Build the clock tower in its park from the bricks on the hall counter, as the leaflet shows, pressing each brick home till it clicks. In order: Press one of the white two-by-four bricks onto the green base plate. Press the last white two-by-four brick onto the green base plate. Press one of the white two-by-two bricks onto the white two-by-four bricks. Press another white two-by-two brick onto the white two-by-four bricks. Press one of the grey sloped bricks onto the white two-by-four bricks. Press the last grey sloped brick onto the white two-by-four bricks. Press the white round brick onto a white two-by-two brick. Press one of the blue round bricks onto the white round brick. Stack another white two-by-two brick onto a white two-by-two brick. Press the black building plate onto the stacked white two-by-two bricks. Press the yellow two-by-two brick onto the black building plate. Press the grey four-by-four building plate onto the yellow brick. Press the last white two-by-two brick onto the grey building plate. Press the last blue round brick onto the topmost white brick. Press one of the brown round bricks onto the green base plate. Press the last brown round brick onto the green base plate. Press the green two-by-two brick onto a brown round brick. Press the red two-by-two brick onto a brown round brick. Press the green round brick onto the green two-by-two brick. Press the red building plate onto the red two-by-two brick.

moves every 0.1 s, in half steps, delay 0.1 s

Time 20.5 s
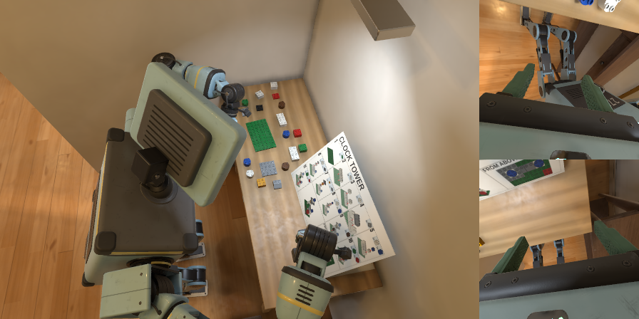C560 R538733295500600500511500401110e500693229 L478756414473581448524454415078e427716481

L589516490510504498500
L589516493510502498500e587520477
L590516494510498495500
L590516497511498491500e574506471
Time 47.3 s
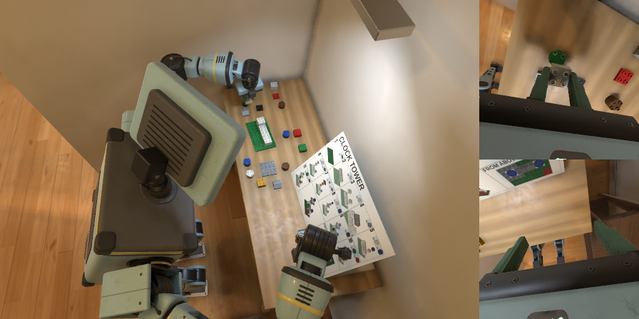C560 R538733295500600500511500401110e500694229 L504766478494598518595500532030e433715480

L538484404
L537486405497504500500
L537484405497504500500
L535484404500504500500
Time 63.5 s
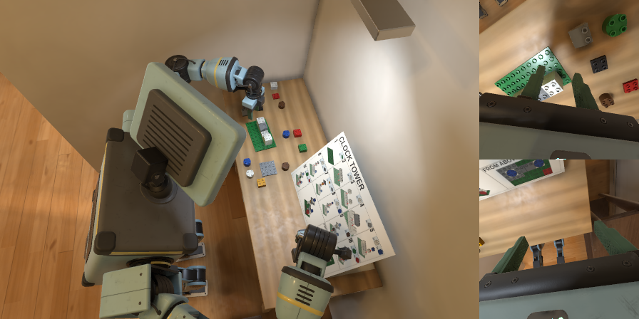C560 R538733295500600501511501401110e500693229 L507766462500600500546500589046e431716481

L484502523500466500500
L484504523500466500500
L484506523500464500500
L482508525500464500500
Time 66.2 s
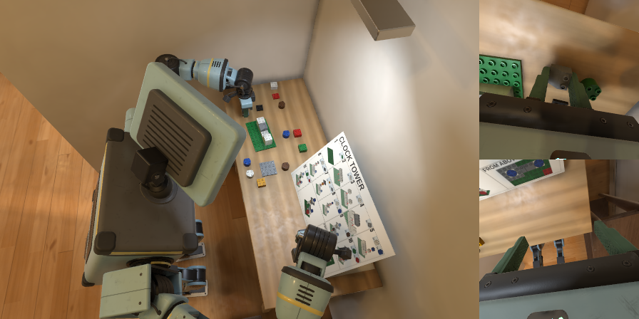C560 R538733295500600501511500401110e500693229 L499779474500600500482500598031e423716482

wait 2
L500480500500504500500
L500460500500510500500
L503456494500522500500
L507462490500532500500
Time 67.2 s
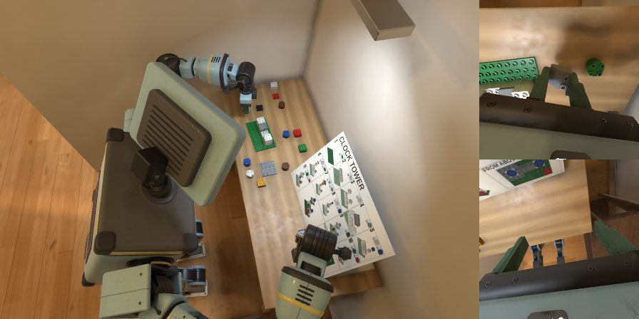C560 R538733295500600500511500401110e500693229 L502767469501600500516500599031e426715481

L522488465500536500500
L520490464499536501500
L522492465500536500500
L520494467500536500500
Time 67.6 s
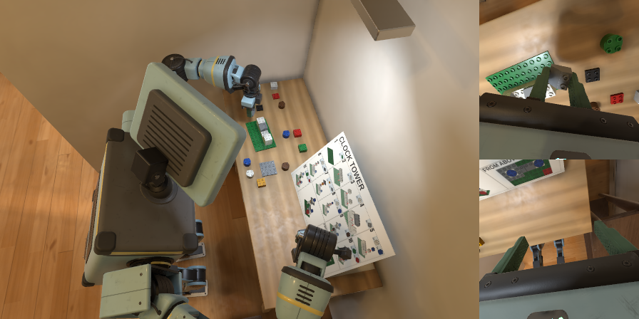C560 R538733295500600501511500401110e500694229 L507765461500600500543500591031e433715480

L522492465500538500500
L522492465500536500500
L522492465500536500500
L522492465500536500500
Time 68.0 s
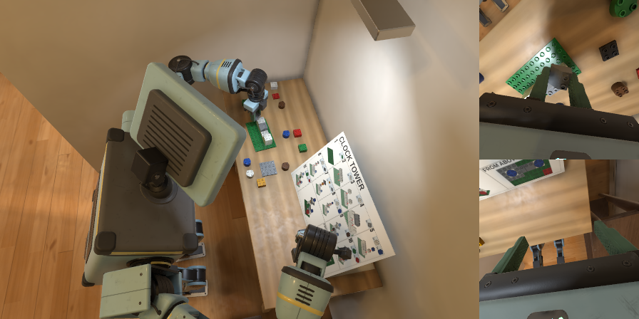C560 R538733295500600500511500401110e500694229 L511763453500600500566500575031e440716479

L522492465500536500500
L522494465500536500500
L520496467500536500500e528496491
L520498467501536499500
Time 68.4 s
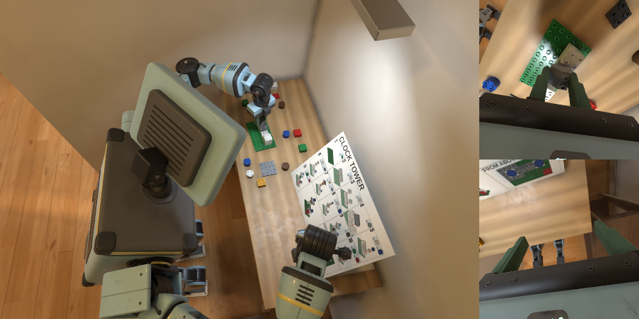C560 R538733295500600500511500401110e500693229 L516762446500600499585500553031e447717477

L519504468501536499500
L515512473500534500500
L509520484500524500500
L504526496500514500500
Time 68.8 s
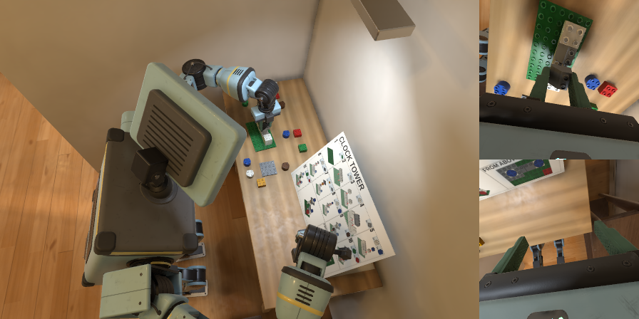C560 R538733295500600501511500401110e500693229 L520763440500600500595500532031e451717475

L500518500
hold
hold
hold
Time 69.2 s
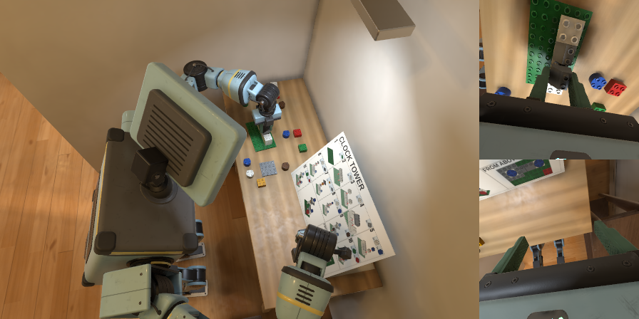C560 R538733295500600501511501401110e500693229 L520766439500600500597500526031e452718475

L500504500
L500506500
L500508500
L500510500
L500512500
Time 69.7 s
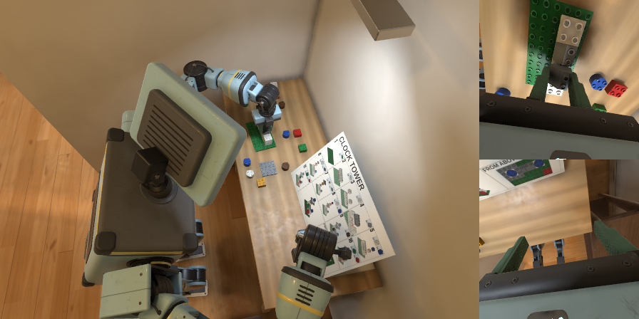C560 R538733295500600501511501401110e500694229 L520768439500600500597500526031e452719475

L500510500
L500506500
hold
hold
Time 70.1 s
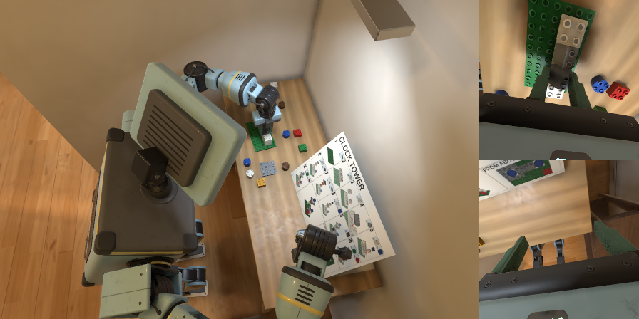C560 R538733295500600501511501401110e500694229 L520770439500600500597500526031e451720475

L500506500
L500512500
L500512500
L500510500
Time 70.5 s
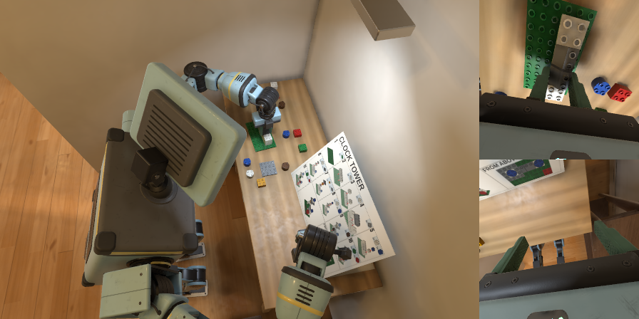C560 R538733295500600501511500401110e500694229 L520771439500600500597500526031e451720475

L500510500
L500512500
L500518500
L500522500
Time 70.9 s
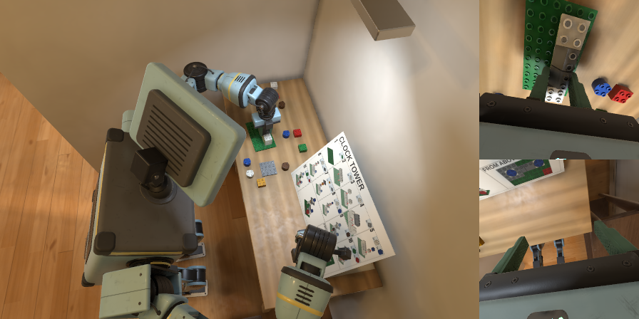C560 R538732295500600501511501401110e500693229 L520773439501600500597499526031e451721475

L500518500
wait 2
L500510500
L499502501501500501512
hold
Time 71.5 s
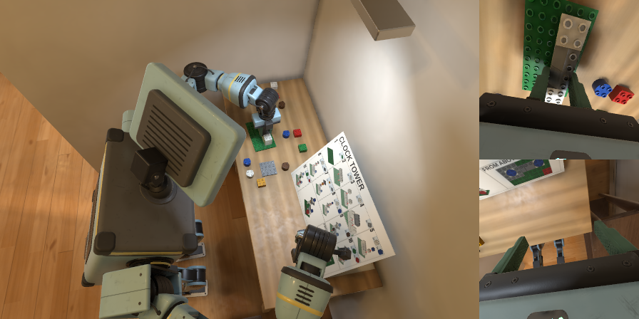C560 R538733295500600501511500401110e500694229 L520773439500600500597500526037e451721475

L500500500500500500500
hold
L500496500
L500478500
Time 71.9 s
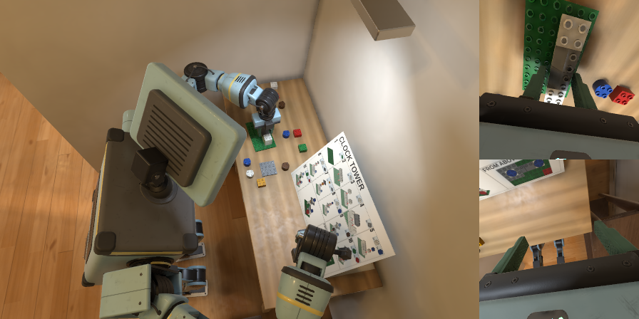C560 R538732295500600501511501401110e500693229 L520773439500600500597500526043e451721475

L500458497500502500503
L492448479500508500500
L483448457500514500500
L475470433500518500500
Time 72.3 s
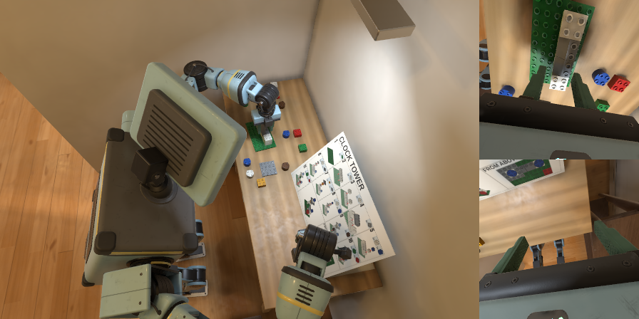C560 R538732295500600501511500401110e500693229 L518762434500600500598500520043e453718474

L468496418500520500500e520498491
L463510408500522500500e526500486
L463514408499520501500
L463514408499520501500
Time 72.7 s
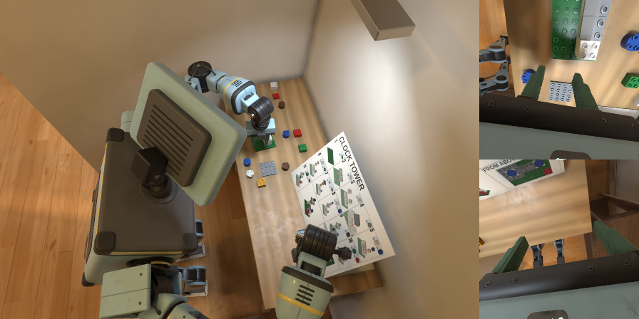C560 R538732295500600501511500401110e500693229 L511763415500600500600500504046e458718471

L465514409500520500500
L466518413500520500500
L469524422499518501500
L477528443499514501500
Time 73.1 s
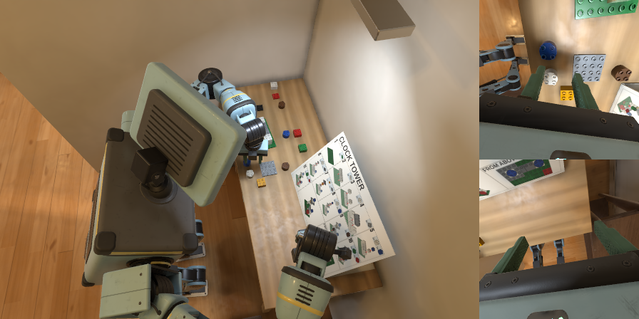C560 R538733295500600500511500401110e500693229 L503767396500600500599500489046e468722464

L485528467500510500500e519512482
L494518486e508502494
L498506496
hold
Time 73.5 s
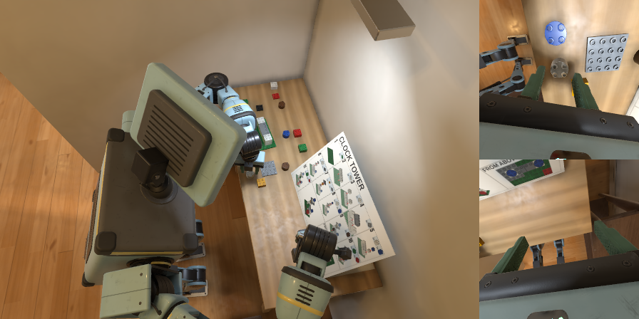C560 R538733295500600501511500401110e500694229 L501771392500600500599500485046e471724462

hold
L501514501
L502528504
L500532503
L500528500
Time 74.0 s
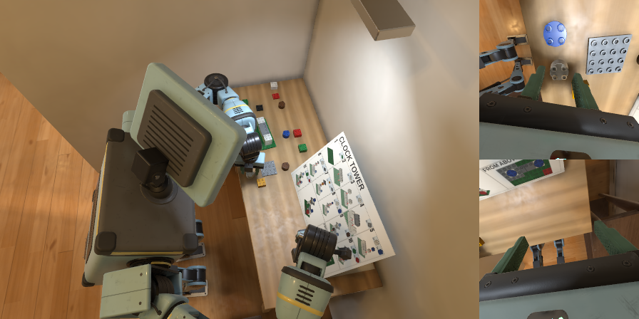C560 R538733295500600501511501401110e500694229 L501775392500600500599500485046e470726462

L500516500
hold
hold
L500500500500500500460
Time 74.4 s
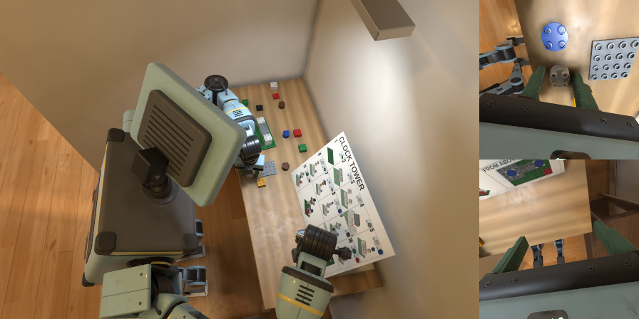C560 R538733295500600501511501401110e500694229 L501778392500600500599500485046e470727462

L501500501500500500460
L500500500500500500461
L500500500
hold
hold
